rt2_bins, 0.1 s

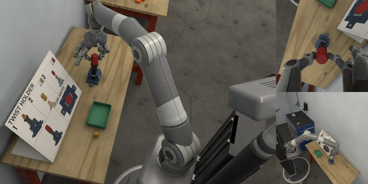R 615 -357 969, 1 0 -100, 79 62 1, 31, tips 0 -28 175, 30 94 176, 0 26 178, -30 96 176. Base. Camera 172 522 1917, 12 -63 -77, -92 -37 15

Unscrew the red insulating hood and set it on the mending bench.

0 128 128 128 128 128 169 228 128 128 128 128 128 128 128 128 128 128 128 128 128 128 128
